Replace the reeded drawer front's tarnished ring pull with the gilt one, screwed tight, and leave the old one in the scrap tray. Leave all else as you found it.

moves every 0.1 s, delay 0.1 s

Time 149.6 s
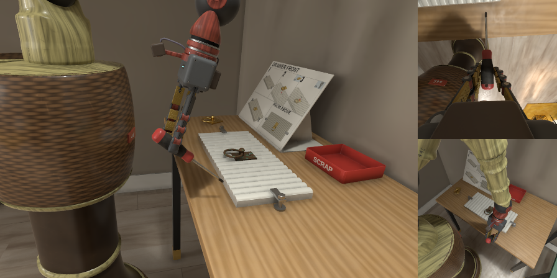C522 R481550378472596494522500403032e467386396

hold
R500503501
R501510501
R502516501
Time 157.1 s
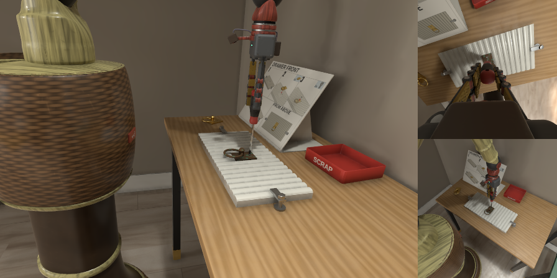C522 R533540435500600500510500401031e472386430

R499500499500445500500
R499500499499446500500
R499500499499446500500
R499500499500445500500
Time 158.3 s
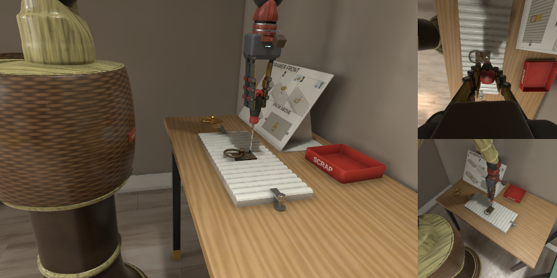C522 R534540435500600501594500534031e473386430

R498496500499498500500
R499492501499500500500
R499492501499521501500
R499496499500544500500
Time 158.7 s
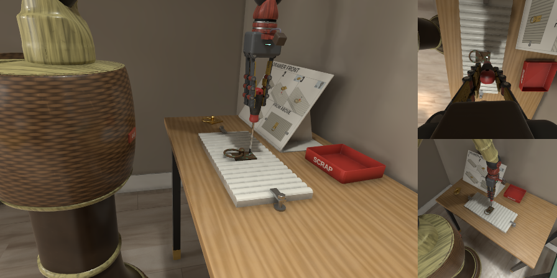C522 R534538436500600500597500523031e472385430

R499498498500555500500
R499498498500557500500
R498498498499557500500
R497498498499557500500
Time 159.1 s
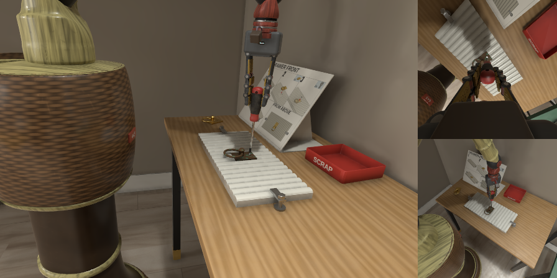C522 R534538435500600500588500452031e471385430

R498498499500557500500
R498498499500557499500
R498498499500557499500
R497498499500557500500
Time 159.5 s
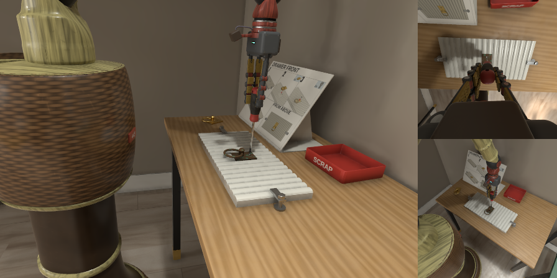C522 R534538435500600500521499402031e471385430

R498498500500557500500
R498498500500557500500
R498498500500557500500
R498499500500557500500
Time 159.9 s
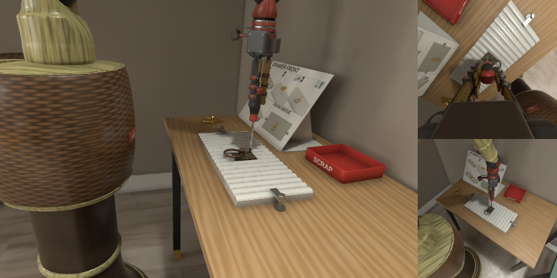C522 R533538436500600500440500420031e471385430

R499498500500557500500
R499498500500557500500
R499498500499557500500
R499498500499557500500
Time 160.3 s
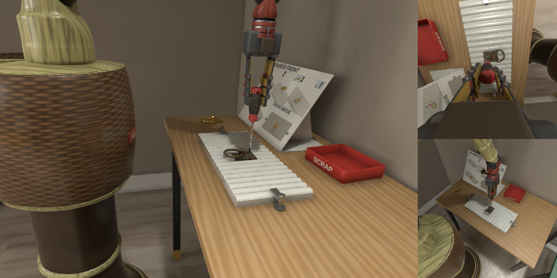C522 R533538436500600500400500494031e471385430

R500498500500557499500
R500498500500557499500
R500498499500557500500
R500499499499553500500
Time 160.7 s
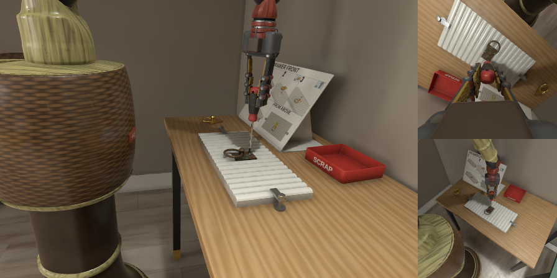C522 R533538436500600500430500572031e470385430

R499503499499533500500
R499506500500507499500
R499504499501477499500
R497503499501454500500
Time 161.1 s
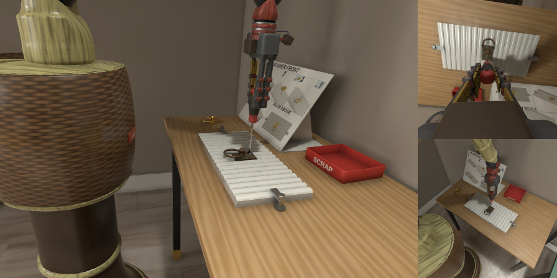C522 R534539437500600499457501591031e471386431

R497503498501444500500
R497503498500442500500
R496501498500441501500
R497501498499441500500
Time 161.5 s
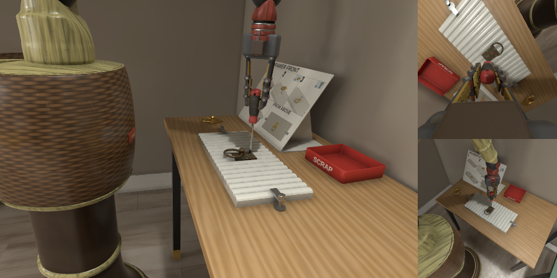C522 R534540436501600500405500531031e471386430

R497501497500441500500
R498501497500441500500
R498500497499441500500
R499500497499441500500
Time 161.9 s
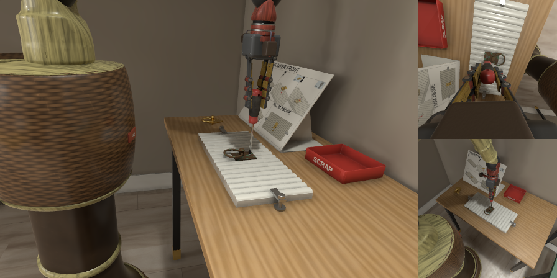C522 R533540436500600501415501447031e471386430

R499500497499441500500
R499500498499442500500
R500500498499442500500
R500500498500441500500
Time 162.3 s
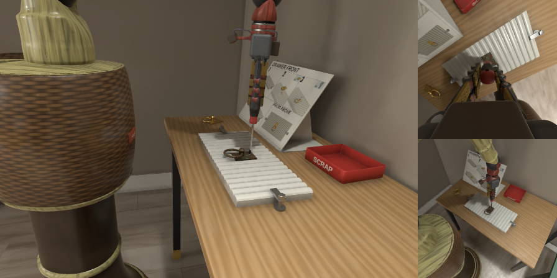C522 R533540436500600500486500401031e471387430

R500500498500441500500
R500500499500441499500
R500500500500441499500
R500500500500442499500
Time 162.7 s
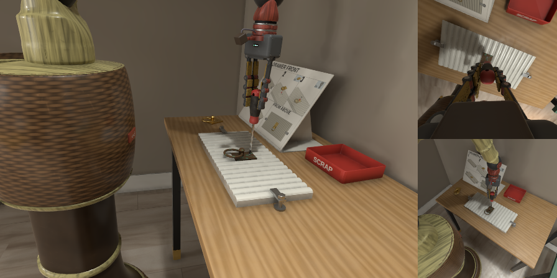C522 R534540435499600500567501426031e471387430

R499500500500442499500
R499500500501441499500
R499500500501441500500
R499500501501441500500
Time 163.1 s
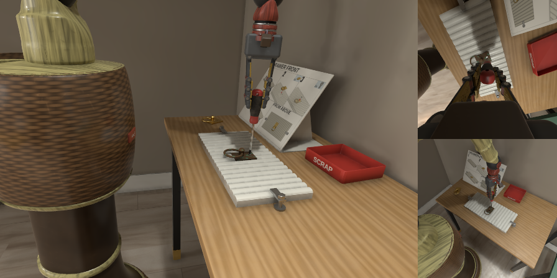C522 R534540435500600500600500504031e471387430

R499500501501441500500
R498500501501442500500
R498500500501442500500
R497500500501445500500
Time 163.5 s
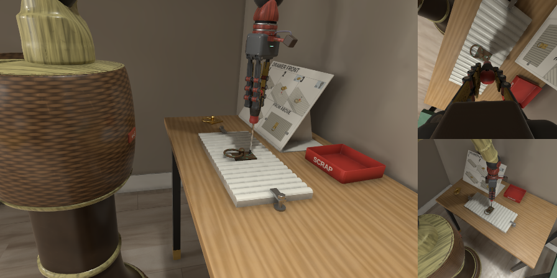C522 R534540436500600499561501579031e471387430

R498500500501465500500
hold
R498500499
hold
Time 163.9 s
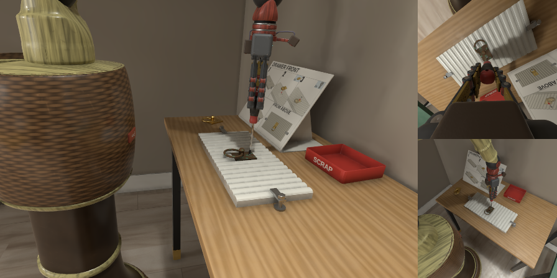C522 R534540436500600499524501597031e471387431

hold
R498496499
R499492499501504500500
R499492499501524500500
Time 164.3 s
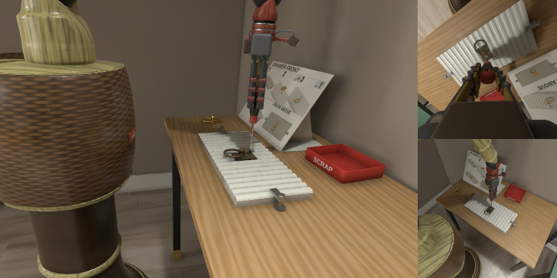C522 R534539436501600499525501597031e470387430

R499495498500546500500
R499498498500555500500
R500498498500557500500
R500498498500557500500
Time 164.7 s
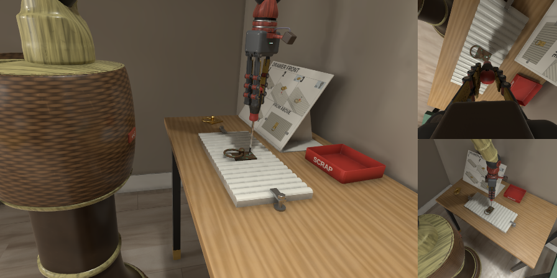C522 R534538436500600500580500561031e469386430

R499498498499557500500
R498498498499557500500
R498498498500557500500
R498498498500557500500
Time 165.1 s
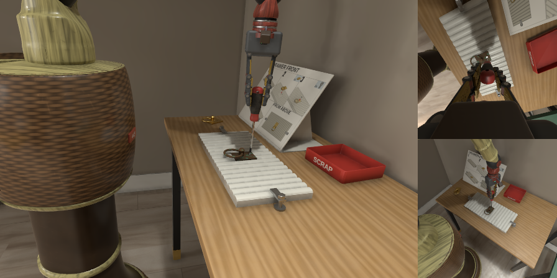C522 R534538436500600499598500479031e469386430

R498498498500557500500
R498498499500557500500
R497498499500557500500
R497498500500557500500
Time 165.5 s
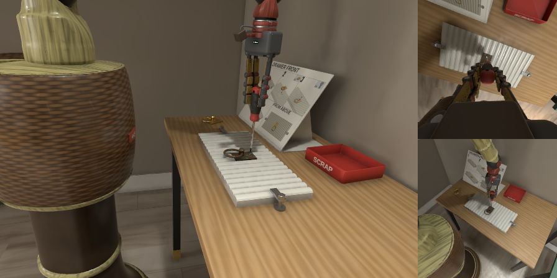C522 R534538435500600500548500412031e469386430

R498498500500557500500
R498499500500557500500
R498499499500557500500
R498498500499557500500
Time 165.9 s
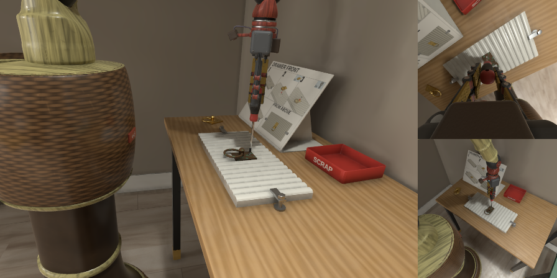C522 R533538436500600500465500406031e469386430

R498498500499557500500
R499498500500556500500
R499498500500557499500
R499498500500557499500
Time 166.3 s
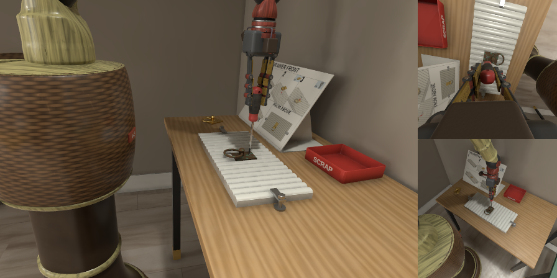C522 R533538436500600500406500465031e469386430

R499499500500553500500
R499502499500533500500
R499506499500508500500
R499505499500478500500
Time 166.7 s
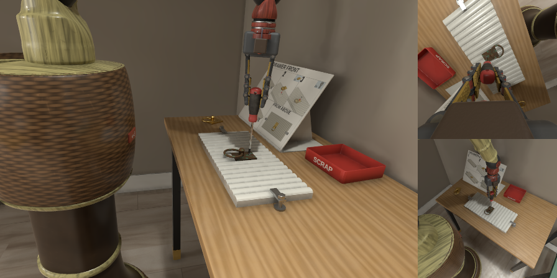C522 R533539436500600500403500525031e469387430

R498503499500455500500
R498503498501444499500
R498503498501442500500
R499503498501442500500
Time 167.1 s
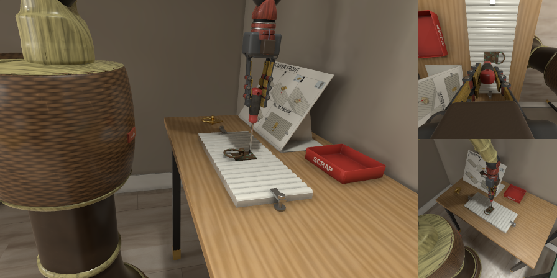C522 R533539436500600499408500461031e469387430

R499503498501442500500
R498503498501442499500
R498503498501441499500
R499503498501441500500
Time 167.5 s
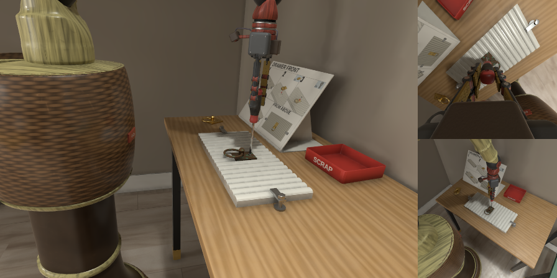C522 R533539435500600500469500405031e469387430

R499503499501442500500
R499503499500442500500
R498503499500442500500
R498503499500442500500
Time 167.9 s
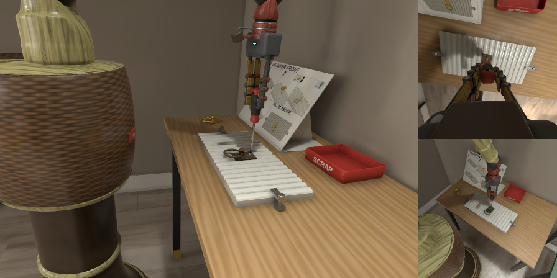C522 R534539435500600500552500415031e470388430

R498503499500442500500
R499503499500441500500
R499503500500441500500
R498503500500442500500
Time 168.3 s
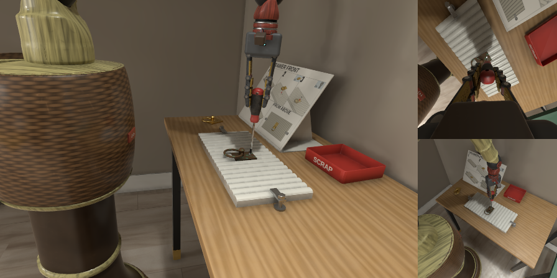C522 R534539435500600500599500484031e470388430

R498503500500442500500
R498503500500442499500
R497503500500442499500
R497503500500441499500
